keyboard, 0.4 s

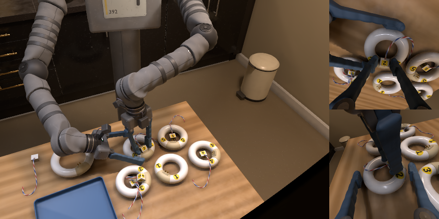R -76 808 628, 82 47 32, 35 1 -93, 124. L -48 790 616, 12 98 -14, 76 0 66, 33. Camera 835, 3 70 72, 100 -4 0

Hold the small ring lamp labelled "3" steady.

R> a12 r19 s5 L> a2 r21 w2
